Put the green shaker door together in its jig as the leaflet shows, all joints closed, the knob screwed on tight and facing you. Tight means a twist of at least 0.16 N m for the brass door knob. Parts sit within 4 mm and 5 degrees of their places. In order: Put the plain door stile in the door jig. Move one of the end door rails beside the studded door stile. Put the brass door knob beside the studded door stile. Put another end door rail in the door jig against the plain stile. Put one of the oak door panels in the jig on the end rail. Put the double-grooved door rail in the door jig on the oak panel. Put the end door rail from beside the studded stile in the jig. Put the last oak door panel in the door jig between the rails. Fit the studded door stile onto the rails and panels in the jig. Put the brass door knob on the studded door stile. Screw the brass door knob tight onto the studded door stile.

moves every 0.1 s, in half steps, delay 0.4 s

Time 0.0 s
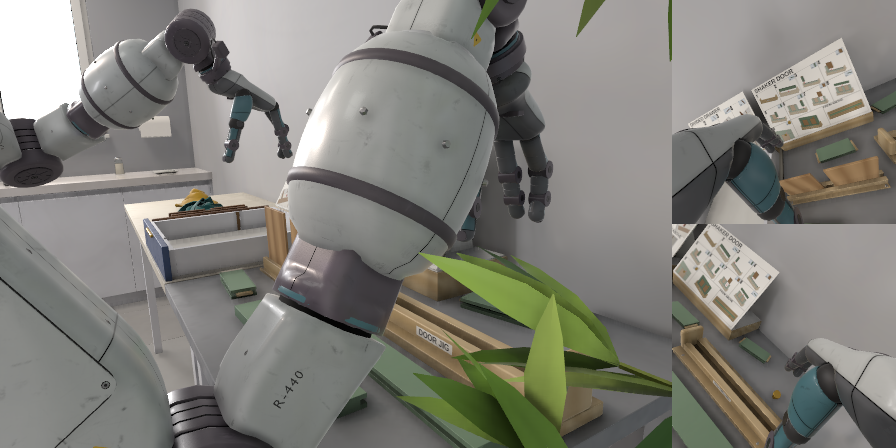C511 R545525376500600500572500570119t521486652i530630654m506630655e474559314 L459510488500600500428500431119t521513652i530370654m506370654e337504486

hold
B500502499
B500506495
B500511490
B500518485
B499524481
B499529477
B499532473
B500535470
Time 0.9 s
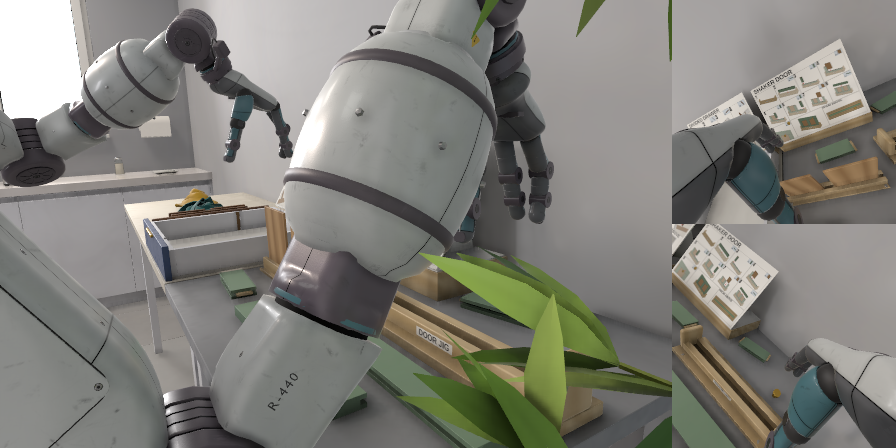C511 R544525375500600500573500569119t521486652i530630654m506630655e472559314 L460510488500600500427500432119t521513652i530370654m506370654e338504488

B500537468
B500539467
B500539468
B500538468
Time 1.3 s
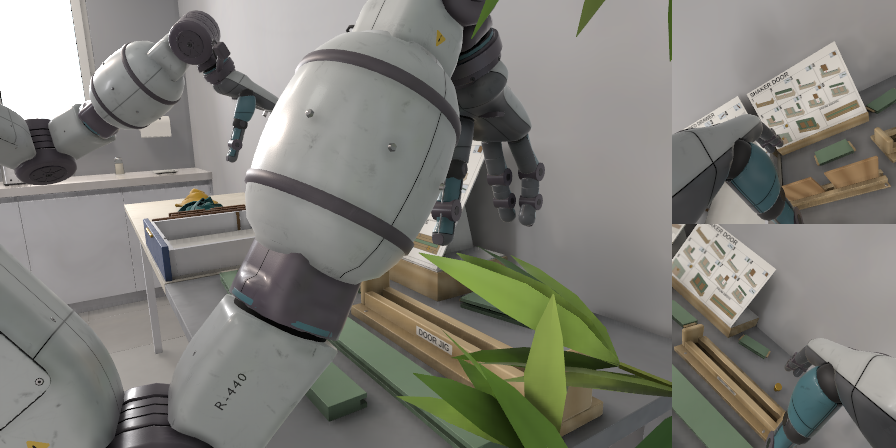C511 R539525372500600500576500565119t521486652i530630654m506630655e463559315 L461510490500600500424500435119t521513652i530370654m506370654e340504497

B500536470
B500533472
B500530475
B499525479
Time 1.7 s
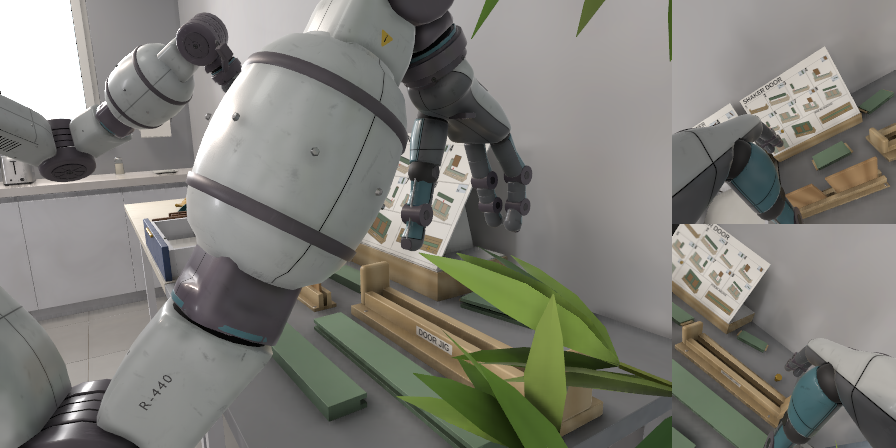C511 R532525367500600500582500558119t521486652i530630654m506630655e451559318 L464510492500600500418500442119t521513652i530370654m506370654e344504510

B499520483
B499514488
B500508493
hold
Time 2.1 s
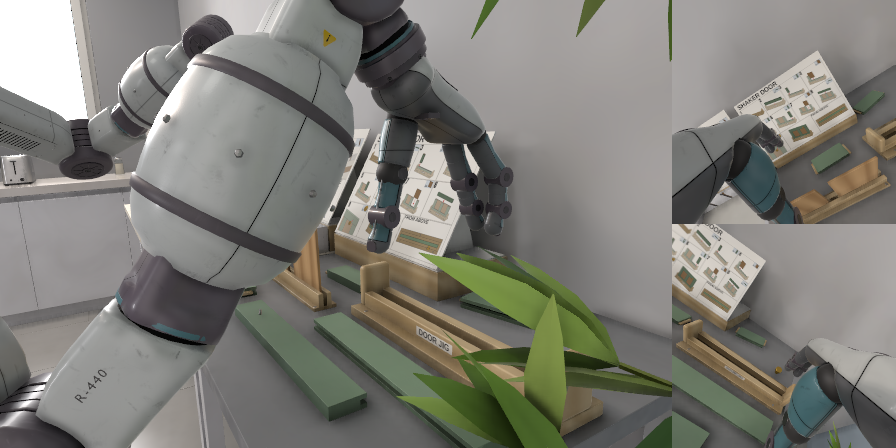C511 R524525364500600500587500550119t521486652i530630654m506630655e440559321 L467510494500600500413500450119t521513652i530370654m506370654e349504522

hold
hold
hold
hold
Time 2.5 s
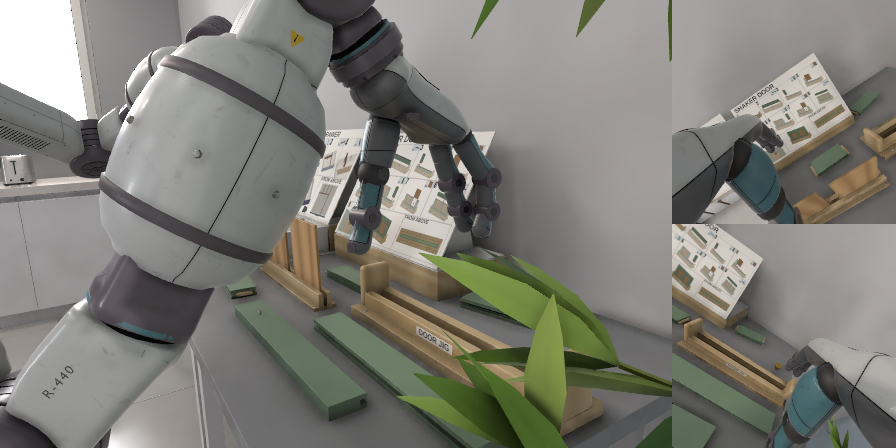C511 R520525363500600500588500547119t521486652i530630654m506630655e435559323 L469510495500600500412500453119t521513652i530370654m506370654e351504527

hold
hold
hold
R499522511t500501500i500499500m500499500 L499498475503500495500t500499500i500501500m500501500
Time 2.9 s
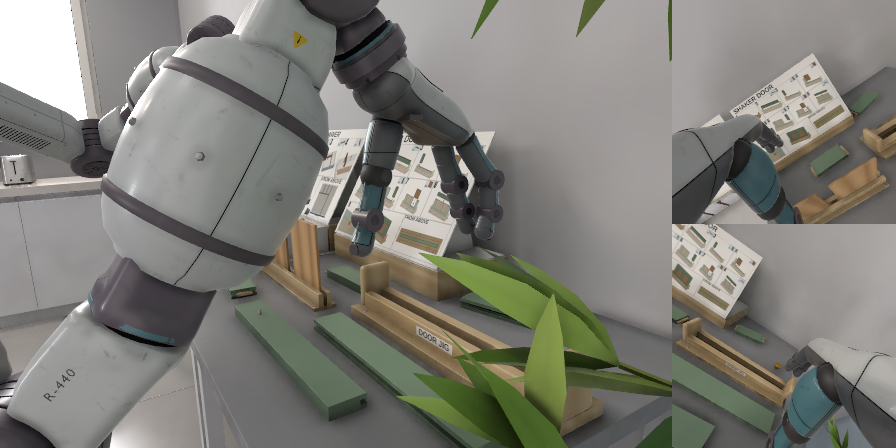C511 R521525362500600500588500547119t521486652i530630654m506630655e435559323 L469510494500600500412500453119t521513652i530370654m506370654e352504526

R497546526t500504501i500496501m500495500 L495494447505500490500t500496501i500504501m500505500
R496576543t500508501i500493501m500492500 L490492415509500483500t500493501i500507501m500508500
R496592551t500510501i500491501m500490500 L489488397511500480500t500490501i500509501m500510500
R497606559t500511500i500490500m500490500e441532484 L488490389512500478500t500489500i500510500m500511500
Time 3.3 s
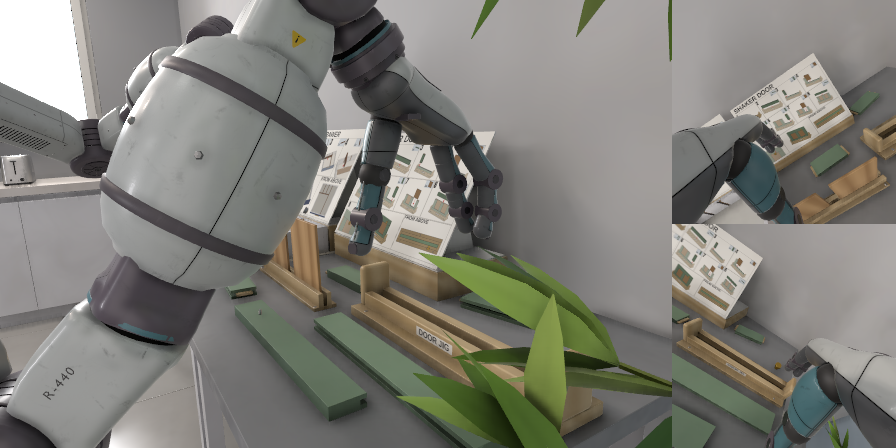C511 R520525363500600500588500547119t521486652i530630654m506630655e435559323 L469510495500600500412500453119t521513652i530370654m506370654e352504527

R495612562t500510500i500490500m500489500e444528473 L492490394511500480500t500489500i500510500m500511500
R496608557t500510500i500490500m500489500 L494492414508500483500t500490500i500510500m500511500
R494598552t500510500i500490500m500489500 L495494439505500488500t500490500i500510500m500510500
R496574543t500511500i500490500m500489500e466514491 L496498472t500489500i500510500m500510500
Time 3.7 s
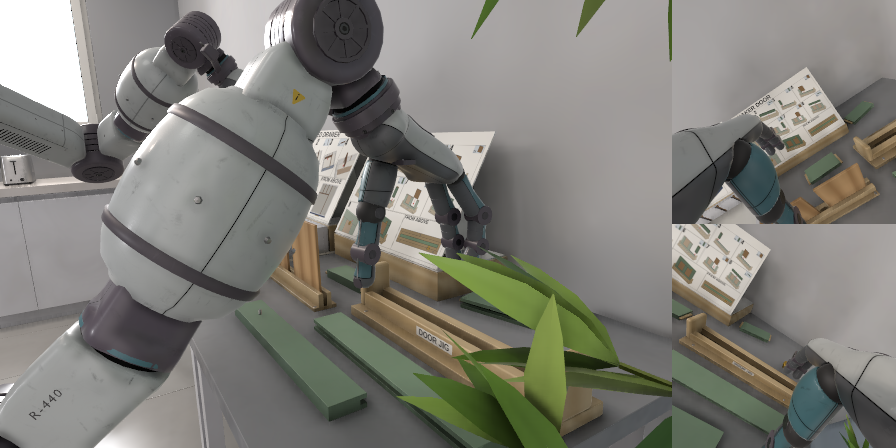C511 R520538370500600500588500547107t522495653i530621655m506622654e427564324 L468508480510599506412512454107t522506653i530379655m506378654e354508524

R497554532t500503500i500500499m500499500e479508485 Lt500489500i500510500m500511500
R500528515t500513500i500494500m500496500 L500500500500500500500t500490500i500511500m500511500
Rt500501500i500498500 Lt500491500i500511500m500511500
Ri500498500m500499500 Lt500491500i500506500m500505500
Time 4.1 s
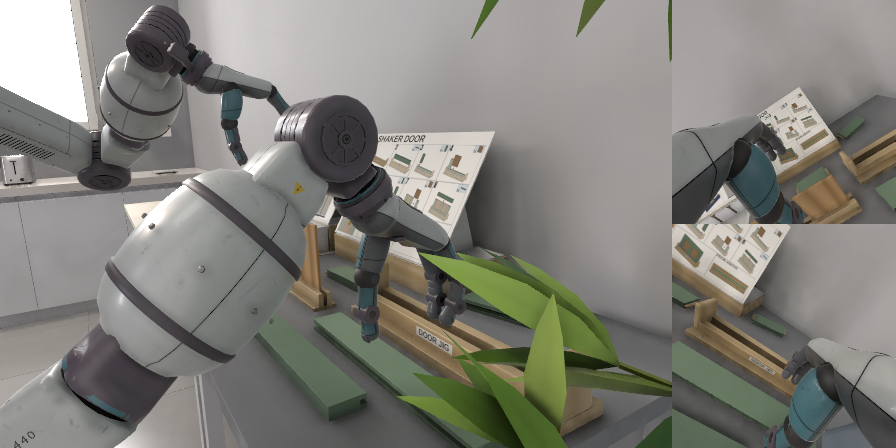C511 R519559381500600500588501547080t522508653i530608655m506608654e417569322 L467506463522597512415525455080t522492653i530392655m506392654e361512519

Rt500510499i500491499m500495499 Lt500493500i500505500m500505500
Rt499500500i500498500m500499500 Lt500498500i500504500m500504500
Rt500498500 Lt500502500i500502500m500501500
Lt500494499i500506499m500502499
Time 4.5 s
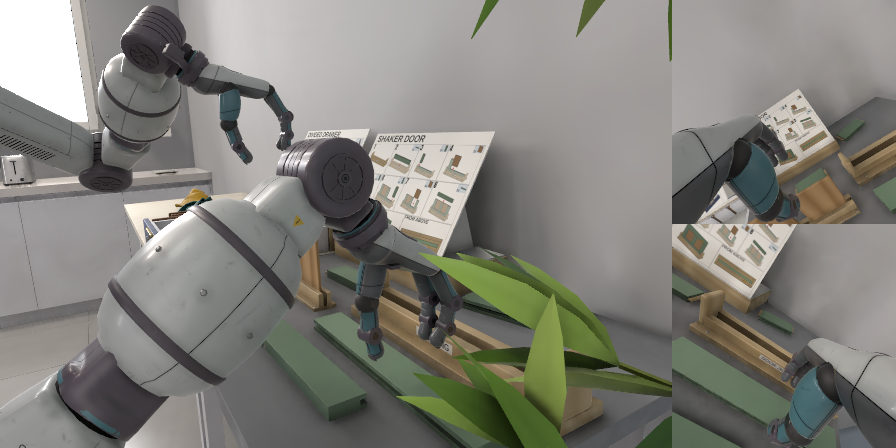C511 R519566386500600500588500547063t522518653i530601655m506602655e414569320 L467506461523596512415526455053t522480653i530406655m506406654e362513519

R500510500i500502500 Lt500498500i500501500m500501500
R498526501502498499500i500501500 Lt500494499i500504499m500503500
R498540499 Lt500501500i500498500m500500501
R499540498
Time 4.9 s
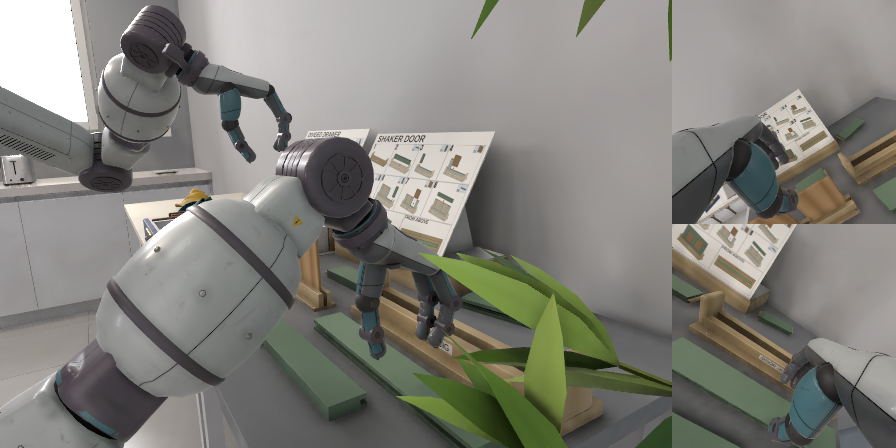C511 R519566386500600500588500547060t521518653i530598655m506600654e414570320 L467506461523597512415526455043t522475653i530411655m506411654e362513519

R499534498 Lm500499500
R498526499
R493518496
R490512495
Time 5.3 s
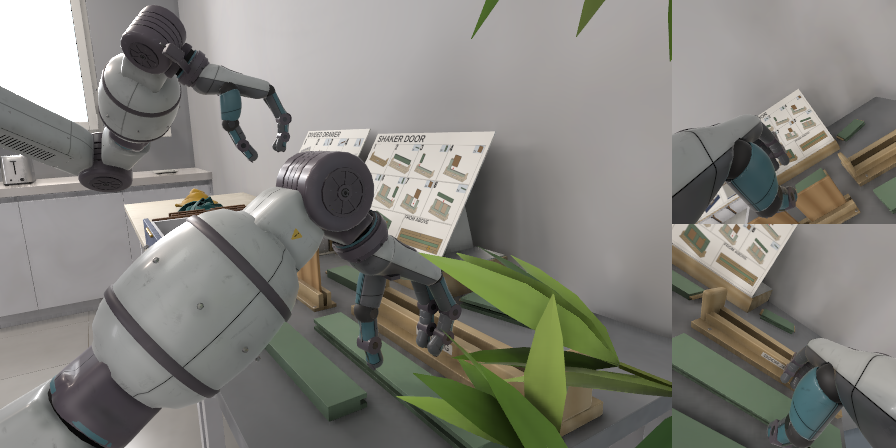C511 R518570386500600501588499548064t521516653i530600655m506600655e412570319 L467506461523597512415526455036t522470653i530414654m506413654e362513519

R491510496
R495514497
R498514501
hold
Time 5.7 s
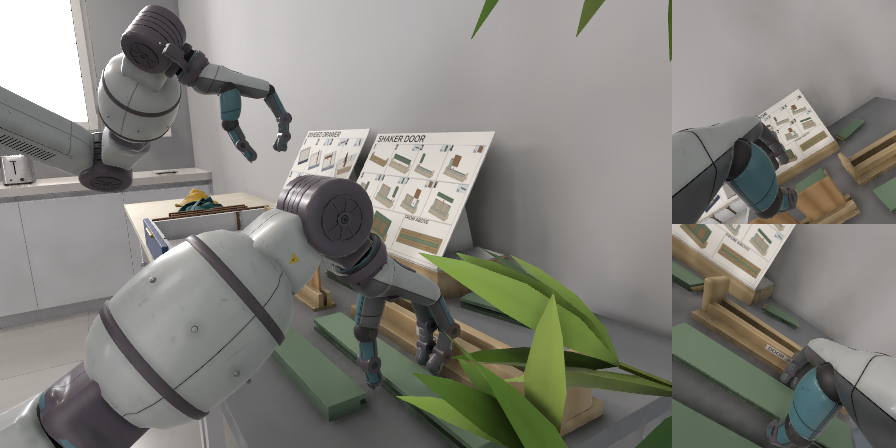C511 R518576385500600501588499548064t521516653i530600655m506600655e409571318 L467506461523597512415526455040t522472653i530412654m506412655e362513519

R500502500i500499500
hold
Rt500504500i500496500m500496500
Rt500505500i500499500m500495500
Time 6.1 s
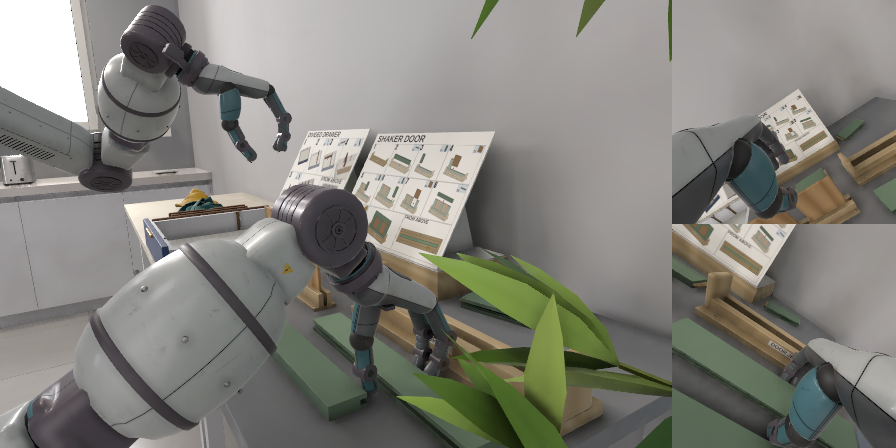C511 R517578384501600501588499548064t521516653i530601655m506601655e407572317 L467506461523597512415526455040t522472653i530412654m506412654e362513519

Rt500505500i500501500m500495500
Rt500504500i500502500m500499500
Rt500504500i500501500m500501500
hold
Rt500503500
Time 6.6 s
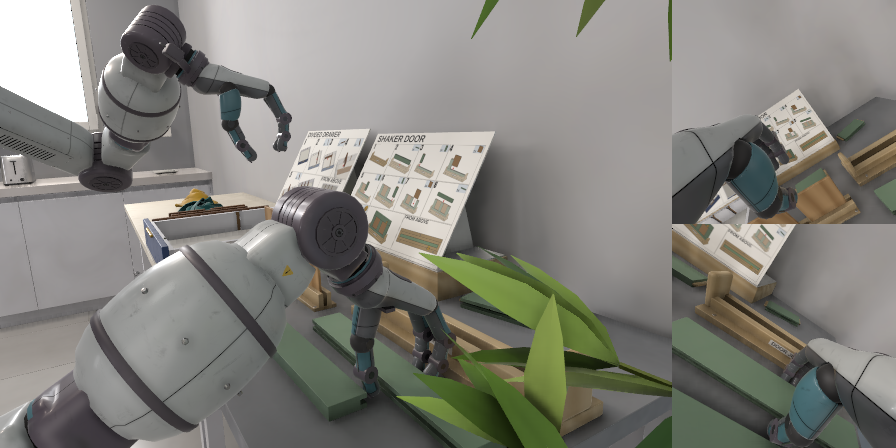C511 R517579384500600501588499548059t521518653i530599655m506598655e407572317 L467506461523597512415526455040t522472653i530412654m506412654e362513519

Rt500504500
Rt500499500m500499500
Rt500509498i500493499m500496499
Rt501519496i500486498m500492498
Rt502527494i500482498m500490498
Rt502525494i500485498m500490498
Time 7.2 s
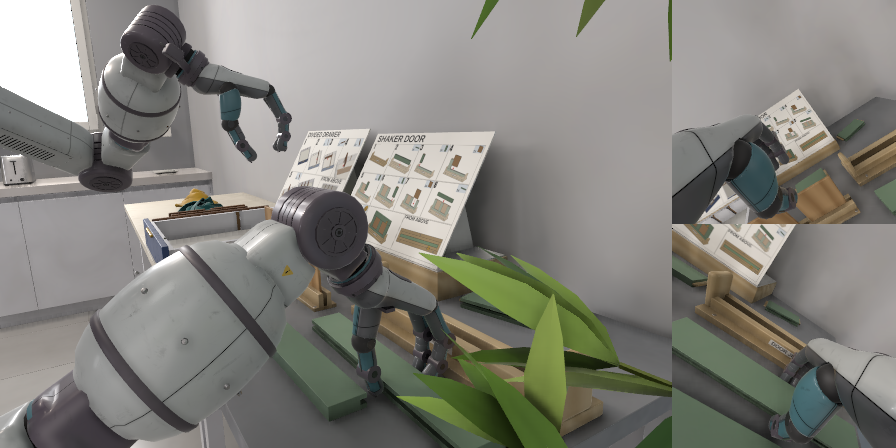C511 R517579384500600501588499548054t522524653i530600655m506598655e406572317 L467506461523597512415526455040t522472653i530412654m506412654e362513519

Rt502527494i500483498m500489498
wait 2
Rt502527493
R500496500
R500472500
R501440502
R500410506501500498500
R502396514501500496500 L501502498501500498500t500501500i500499500m500499500
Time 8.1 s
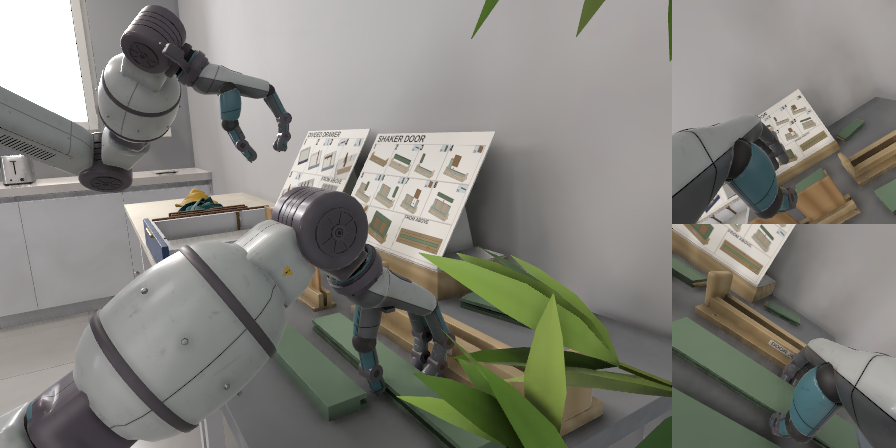C511 R517579384501600501588499548049t522527653i530596655m506596655e406572317 L467506461523597512415526455040t522472653i530412654m506412654e362513519

R503380526502500493500 L509508481507500488500
R507364538506500492500e566474547 L519512457514500475500i500499500e512520484
R507360544507500490500e569468557 L530520433522500460500e518536470
R509362543507500490500e580458537 L540524415527500448500e523548458
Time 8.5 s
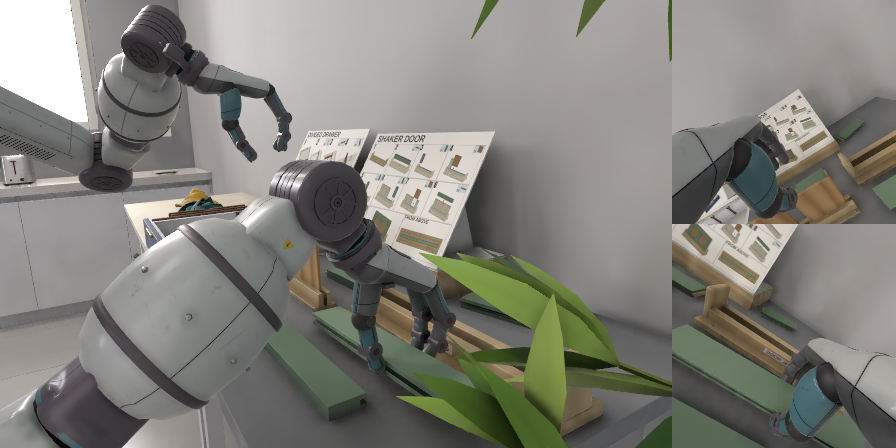C511 R517569385501600501588498548049t522527653i530596655m506596654e411571318 L467506461523596512415526455040t522472653i530412654m506412654e362513519

R507374540505500490500e586450510 L543530406531500443500e530546454
R508384533505500490500e579450512 L545530404531500441500e533546449
R504406528504500493500 L547532405532500439500e534552440
R503426524505500494500 L549534404532500439500e536556431
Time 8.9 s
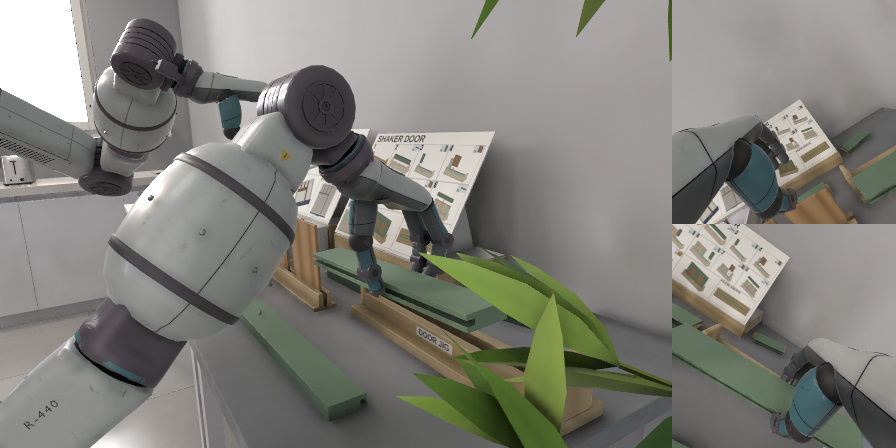C511 R518543392508600504588491547049t522527653i530596655m506596654e423566326 L471508455537590521420543458041t521473653i530411654m506411655e364516516

R503452516 L551534404533500436500e545552424
R502474508 L556536398535500434500e555544417
L558540398535502435500e564534412
L555536403534502438500e568520411
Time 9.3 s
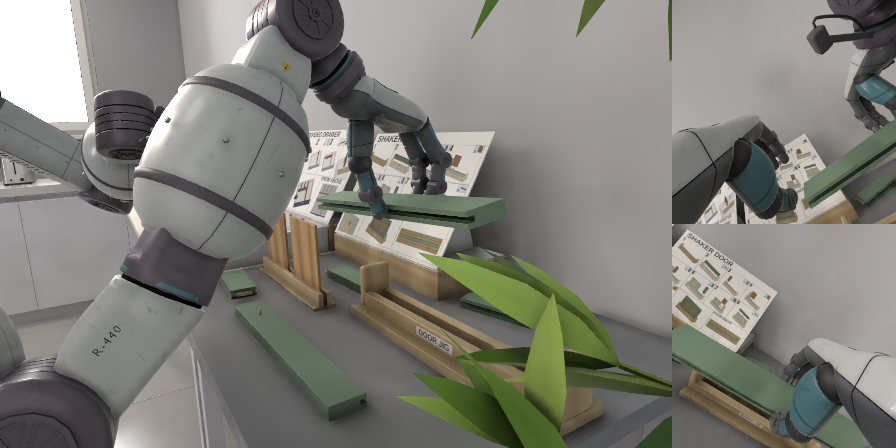C511 R520522398514599507587484547049t522527653i530596655m506596654e438557330 L480512439565568535440574468042t521473653i530411654m506411655e371526505

R500498500502498499500 L547530418528502448500e564510419
L536524439522502460500e553504432
R498500501502500499500 L524516462514502475500e535502454
L512506484507500488500e517500478
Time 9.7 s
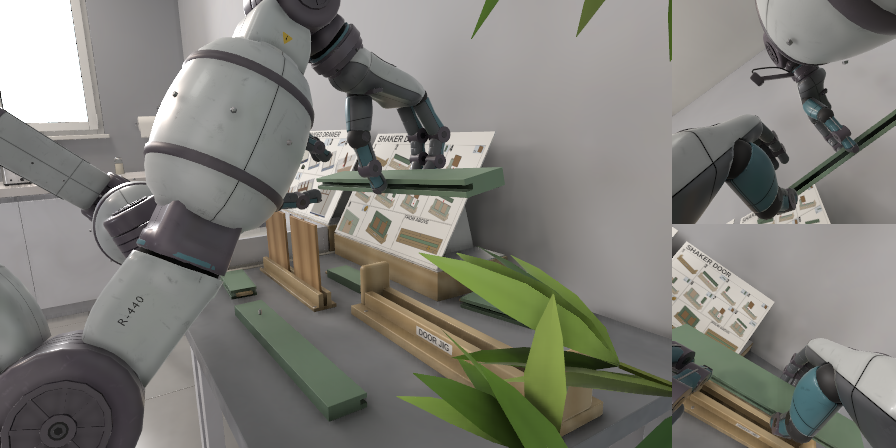C511 R520514401516598508587483547049t522527653i530596655m506596654e441554333 L492517417586518547484598492042t521473653i530411654m506411655e381535489

L503500495501500498500e505498494
hold
hold
hold
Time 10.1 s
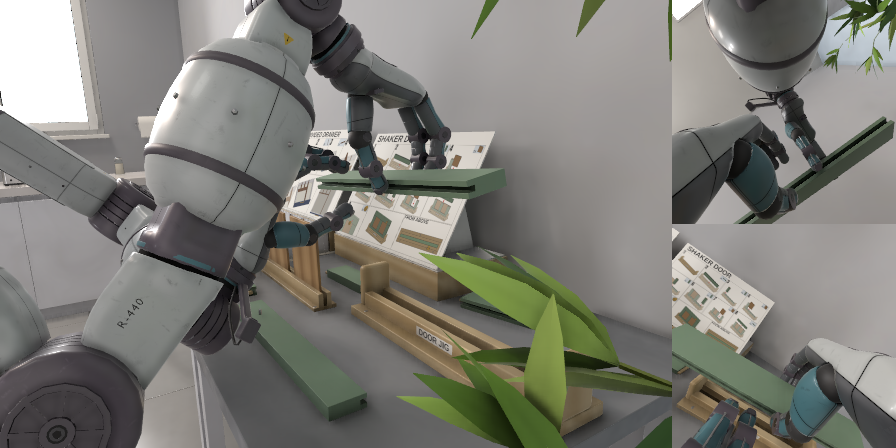C511 R520514401516598509586482547049t522527653i530596655m506596654e441554333 L500521404587484546514599508042t521473653i530411654m506411655e392537475

hold
hold
L517502508495502497500
L534504517491504496500
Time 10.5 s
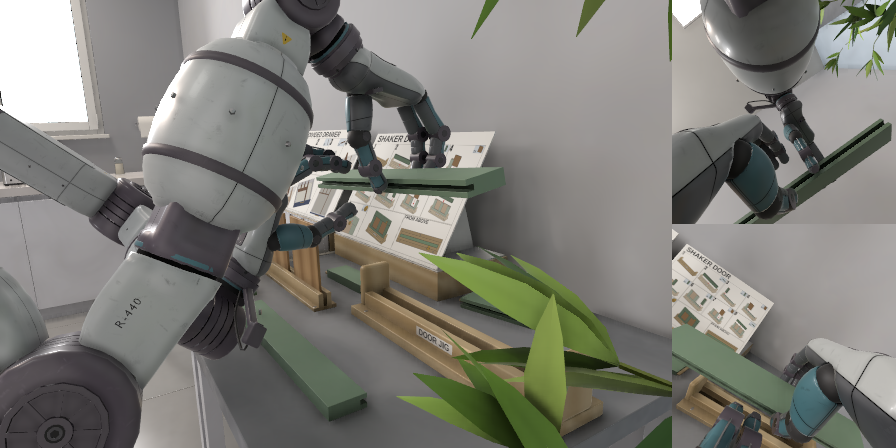C511 R520514401516598509586482547049t522527653i530596655m506596654e441554333 L500521403587483546515598509042t521473653i530411654m506411655e393537474

R500498500 L541502519493504496500
L539498518
L534494517
L529494514498500501500e513488500
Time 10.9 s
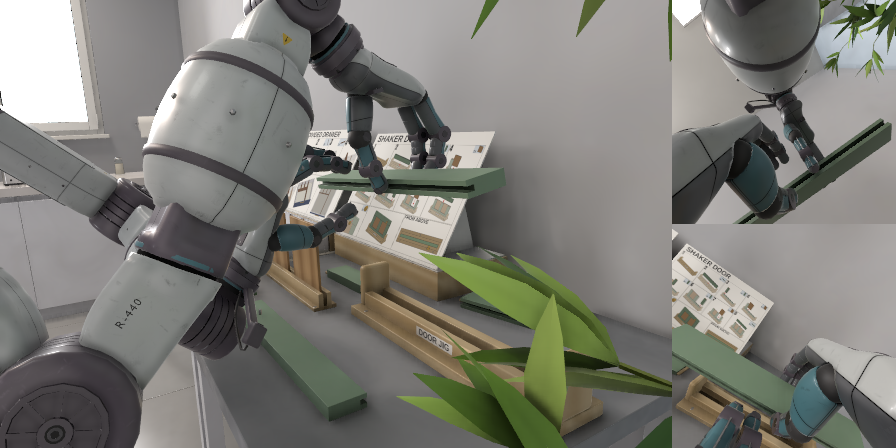C511 R520514401516598509586482547049t522527653i530596655m506596654e441554333 L501521404587483546515599508042t521473653i530411654m506411655e393537474

L517496509
hold
hold
Lt500499500i500501500m500502500
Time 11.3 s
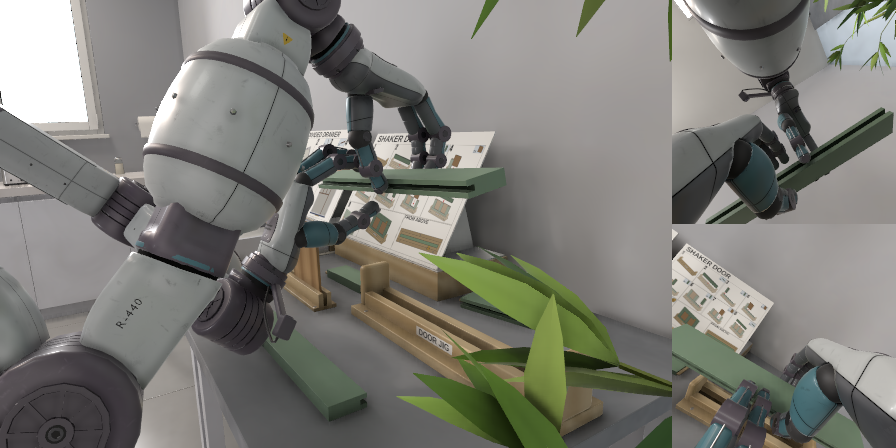C511 R520514401516598509586482547049t522527653i530596655m506596654e441554333 L510521408588483545517598504042t521473653i530411654m506411655e395536472

Lt500496500i500504500m500505500
Li500504500m500505500
Lt500496500i500505500m500505500
Lt500497500i500505500m500505500
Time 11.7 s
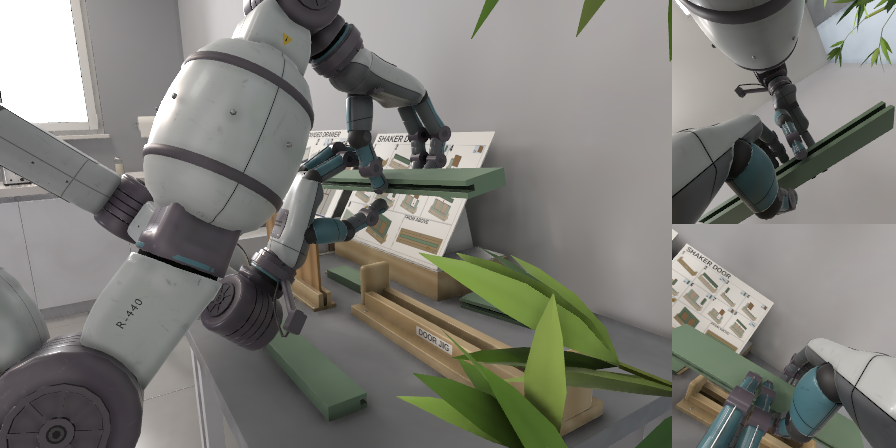C511 R520514401516598509586482547049t522527653i530596655m506596654e441554333 L512520409588483545517598503042t521473653i530411654m506411655e396535472

Lt500497500i500505500m500505500
Lt500497500i500505500m500505500
Lt500497500i500505500m500505500
Lt500497500i500505500m500505500
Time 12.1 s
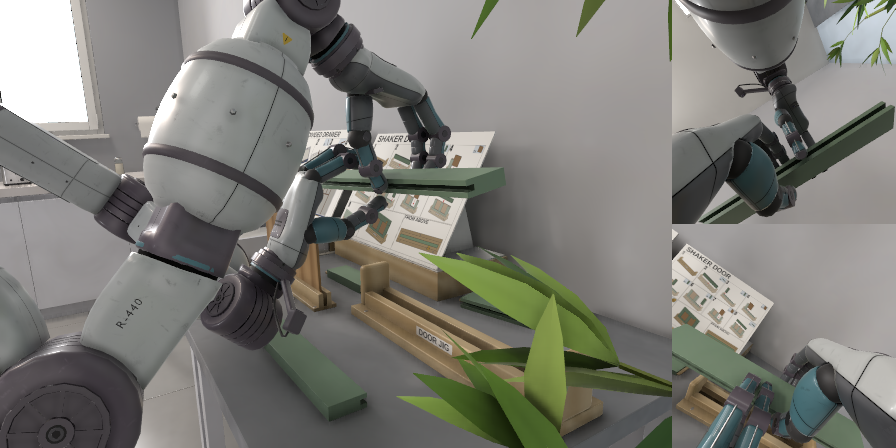C511 R520514401516598509586482547049t522527653i530596655m506596654e441554333 L512520409588483545517599503033t522469653i530415654m506416655e396535472

Lt500497500i500505500m500500499
Lt499496500i500499500m500498500
Lt499496500i500499500
Lt500496500
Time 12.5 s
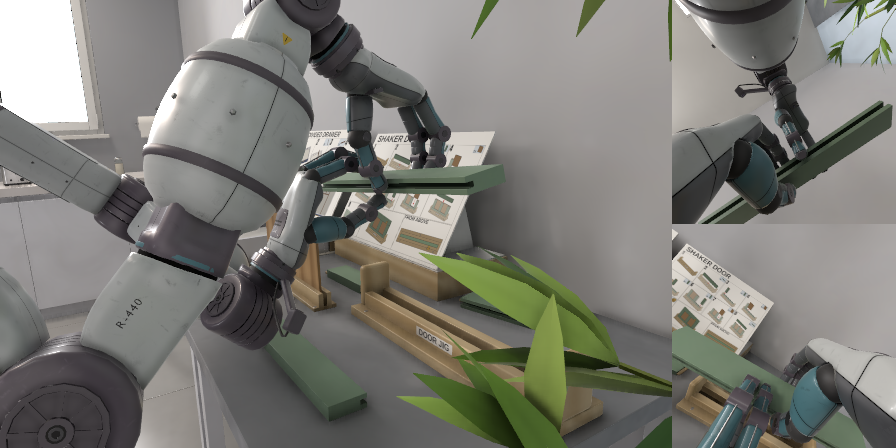C511 R520514401516598509586482547049t522527653i530596655m506596654e441554333 L512520409588483545517599503022t522465653i530422655m506423655e396535472

Lt500499500
Lt501493498i500507498m500503499
Lt501485495i500512496m500506497
Lt502478493i500516495m500508497
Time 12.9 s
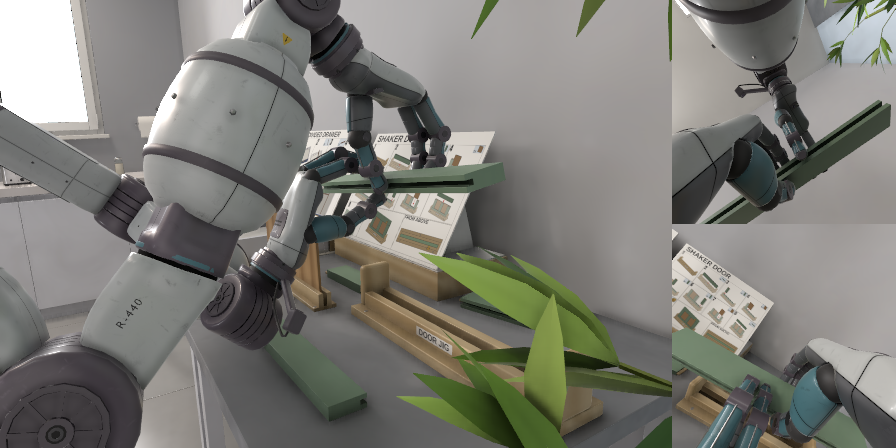C511 R520514401516598509586482547049t522527653i530596655m506596654e441554333 L512520409588483545517598503019t521462653i530422655m506422655e396535472

hold
Li499516495
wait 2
Rt501514498i499491499m501494499
Rt500501500i500499500m500499500
Rt500499500i500501500m500501500
R500500500
Rt500500499i500501500m500501500
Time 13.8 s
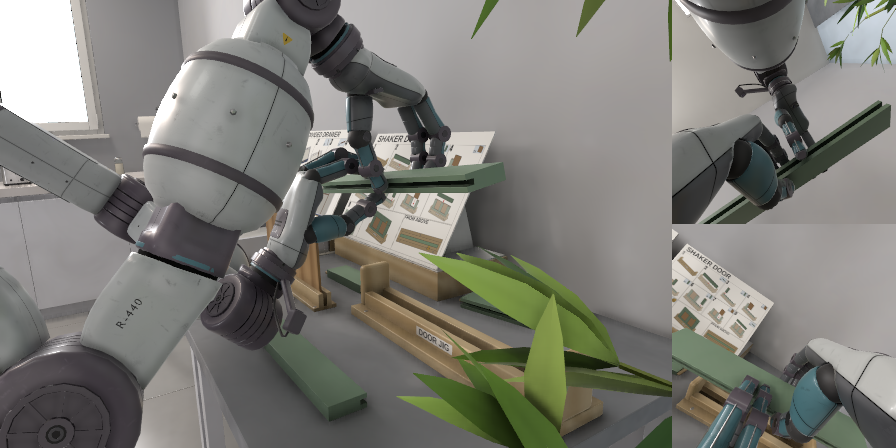C511 R520514401516598509586482547049t521526653i530596655m506596654e441554333 L512520409588483545517598503014t521459653i529424655m506424654e396535472

Ri500501500m500501500
Rt500496500i500505500m500505500
Rt500488501i500508500m500508500
Rt500487501m500508500
Rt500492500i500503500m500504500
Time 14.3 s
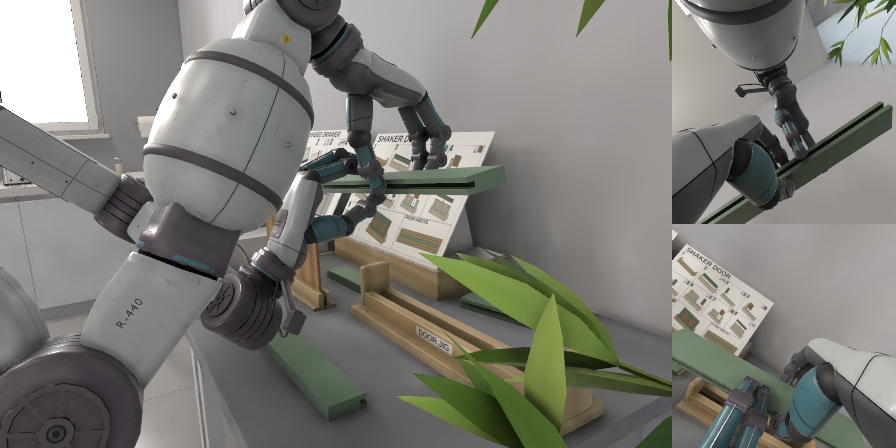C511 R520514401516598509586482547053t521524653i530598655m506598655e441554333 L512521409588483545517599503014t521459653i529425655m506424654e396535472

Ri500499500m500500499
Rm500498500
R497484497 L502500508500506506500
R492458494 L509500522497516518500
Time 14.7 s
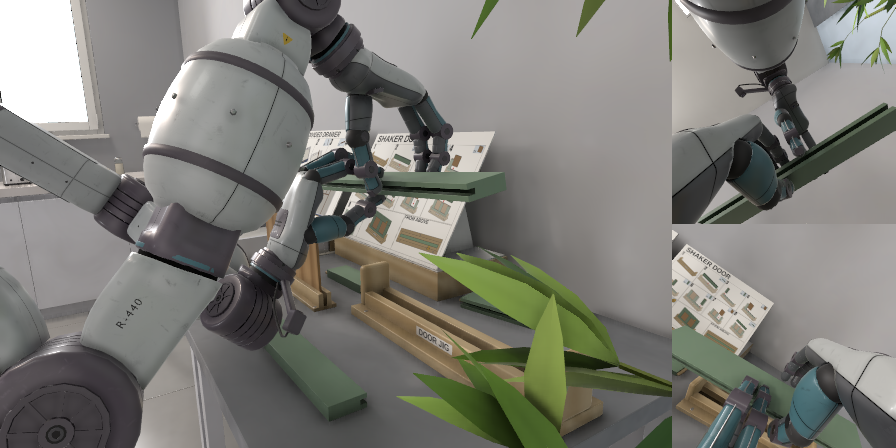C511 R520514401516598509586482547067t521516654i530604655m506604655e441554333 L512521409588484545517599503014t520459653i529425655m506424654e396535472

R483444476501504496500t500501500i500501500 L516500541493526531500
R471454450502510491500t500505500i500498500m500499500 L523504556486534546500e457454602
R458476412504516486500t500501500i500499500 L530510558482536559500e458442606
R449496382507520481500t500503500m500498500 L537510548480532568500e469432594
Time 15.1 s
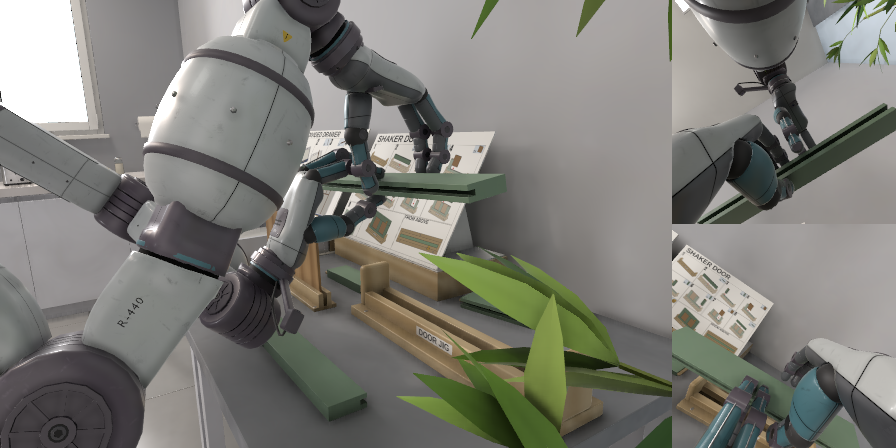C511 R520512401516598509586482547072t521512653i530604655m506605655e441554333 L512521410589486543514599503014t520459653i529425655m506424654e396535473

R449516367506524479500t500498500m500499500 L538516529479522571500e484448561
R457530369506524477500 L538520510477512569500e508458527
R471546381506524477500 L538526495476504567500e536456502
R497576403505524480500 L543530483478494569500e565448479
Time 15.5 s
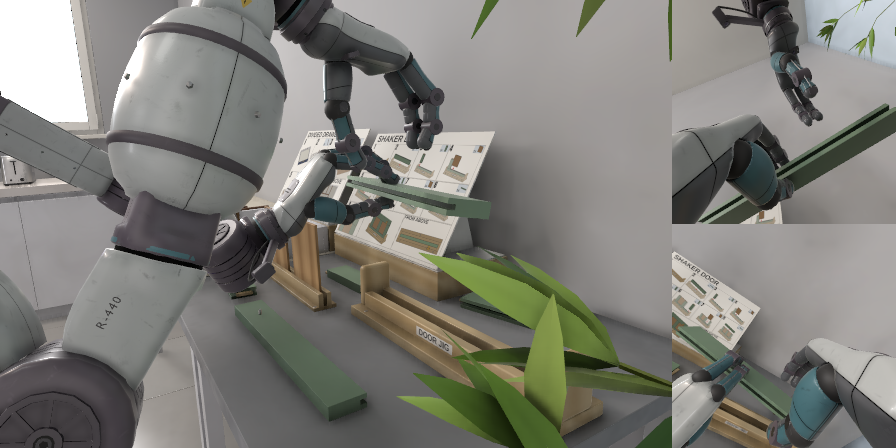C511 R515504392522597510588476541069t521514653i530603655m506604655e442554329 L517524419595515526486599494014t520459653i529425655m506424654e389527491

R520604427505522482500 L544534473480486573500e584446452
R543618460502516487500 L546538464480482575500t504479493i500514495e596448428
R554612484502510491500 L547536461482478574500e599450413
R549592502500506494500 L545540462483480572500e596456401
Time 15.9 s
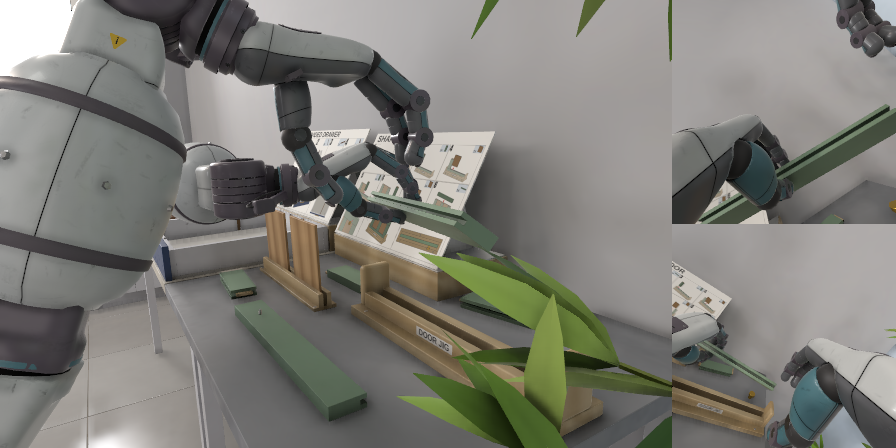C511 R507510364541591510588458523070t521513653i530603655m506603655e421565311 L525531421575565510437576481014t520459653i529425655m506424654e390517498

R537568506 L542536465486482565500e585462398
R518534505 L532524474488486551500e563468411
R505512503501500498500 L520516482492490536500e542476431
L508508491497494518500e521488465
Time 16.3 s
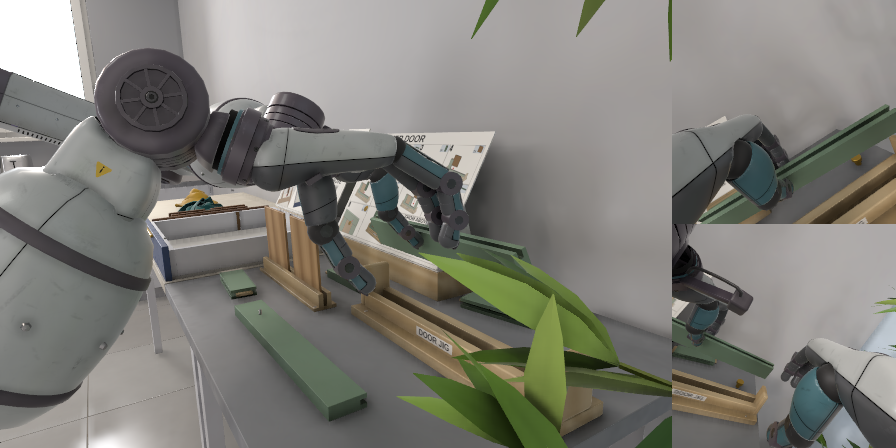C511 R516532356548587508586451513070t521513653i530603655m506603655e396573304 L533541415533594507413533463014t521459653i530425655m506424654e407507485

hold
hold
hold
R500500500
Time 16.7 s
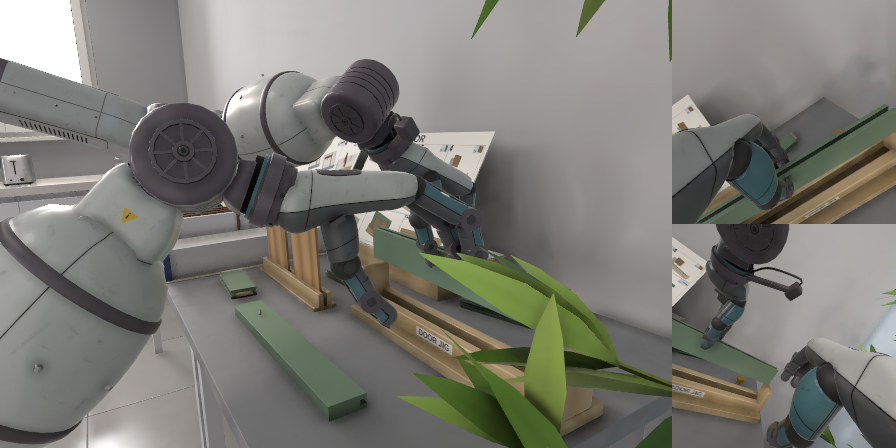C511 R519538357550586508586450512070t521513653i530603655m506603655e392574304 L538546410500600501411501454014t521459653i530425655m506424654e421501468

hold
hold
L500498500
hold
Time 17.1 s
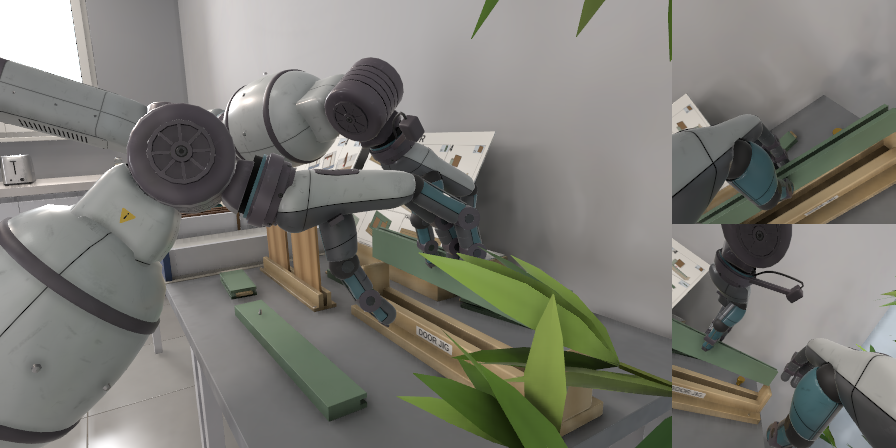C511 R519538357550586508585450512070t521513653i530603655m506603655e391574304 L538546410500600501412500453014t521459653i530425655m506424654e422500466

hold
L500508500498498499500
L502518501497498497500
hold
L501506502
Lt505479493
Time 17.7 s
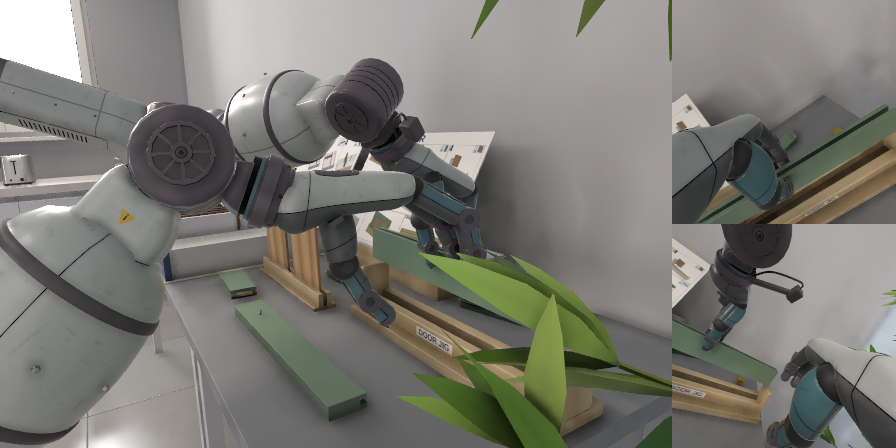C511 R519538357550586508585450512070t521513653i530603655m506603655e391574304 L538546410500600501412501453014t521459653i530425655m506424654e422501466

hold
hold
hold
hold
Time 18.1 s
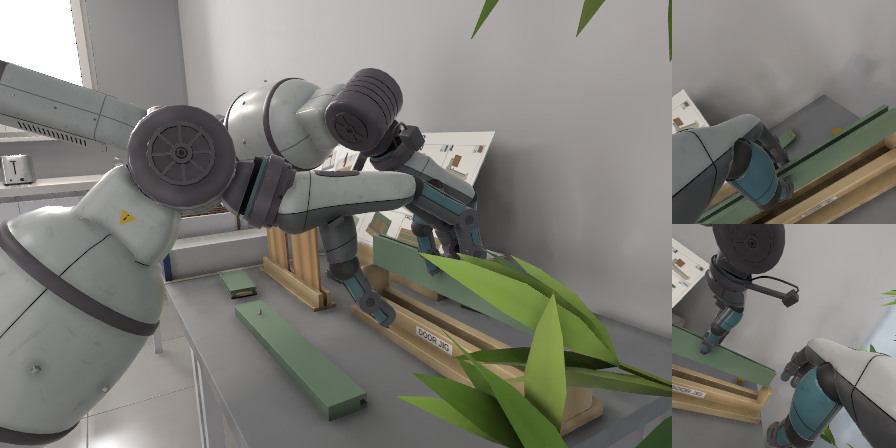C511 R519538357550586508585450512070t521513653i530603655m506603655e391575304 L538549410501600500412501453014t521459653i530425655m506424654e421502466

hold
L500496500
hold
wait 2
L499500498498502501500
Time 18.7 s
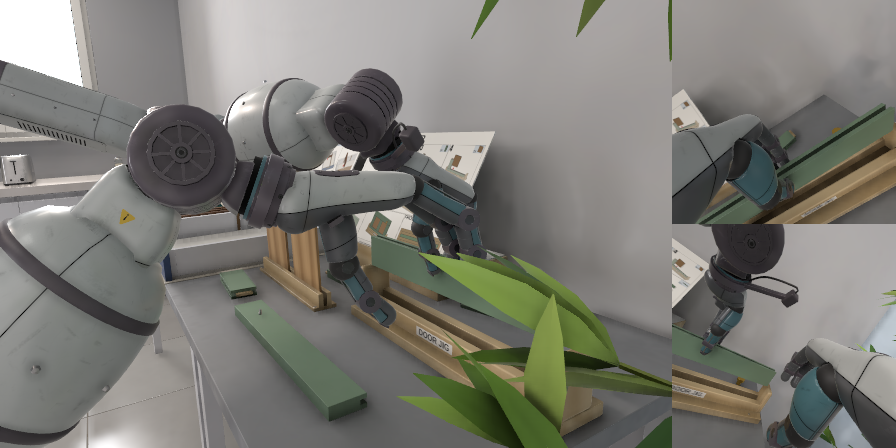C511 R519538357550586508585450512070t521513653i530603655m506603655e391574304 L538549410501600500412501452014t522459653i530425655m506424654e421503466

L499504498496504501500
L500508500
L499512502
L498516501
L500520500
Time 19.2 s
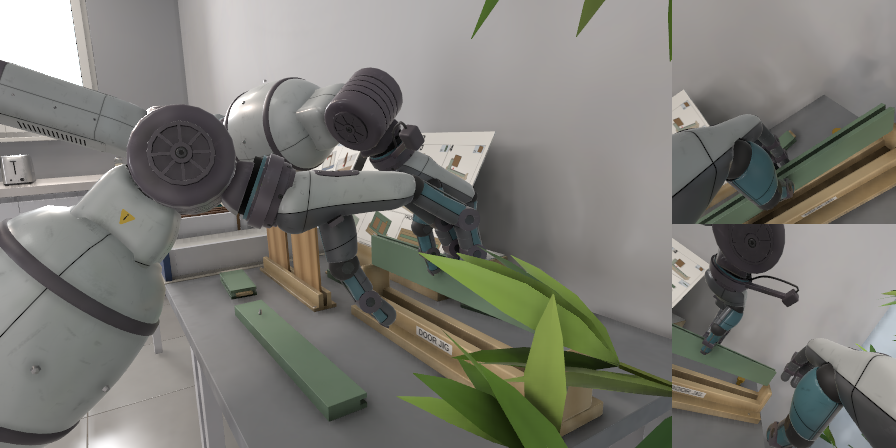C511 R519538357550586508585450512070t521513653i530603655m506603655e391574304 L538549410501600500412501453014t522459653i530425655m506424654e421502466

L500524500
L500530500
L500534500
L500532500e497508497
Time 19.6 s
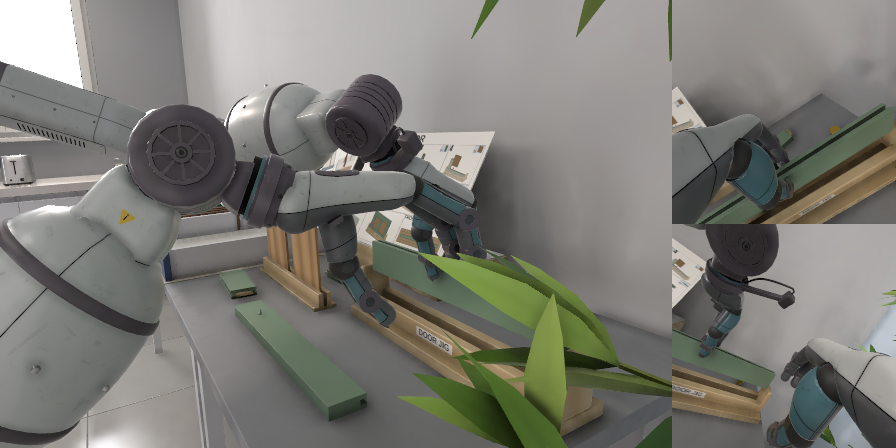C511 R519538357550586508585450512070t521513653i530603655m506603655e391574304 L538552410501600498411500454014t522459653i530425655m506424654e420504466

L500516500
L500504500
hold
hold
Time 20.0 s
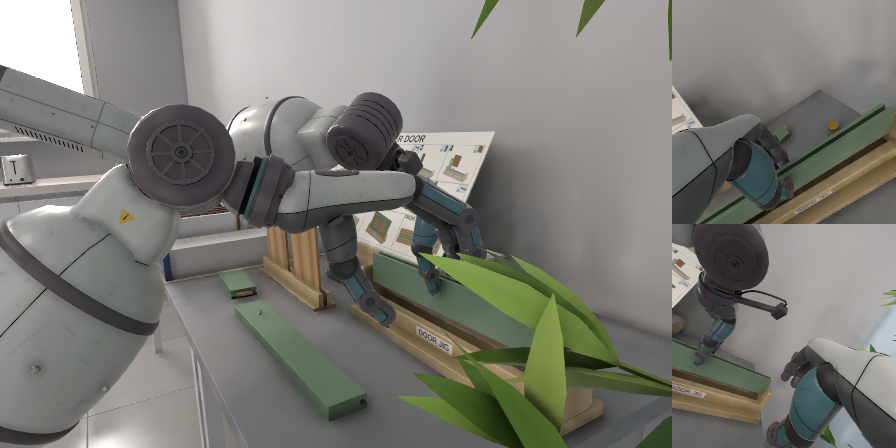C511 R519538357550586508585450512070t521513653i530603655m506603655e391574304 L538557410501600498411500454014t522459653i530425655m506424654e419507465

hold
hold
L498502501500502500500
L498506501502502499500
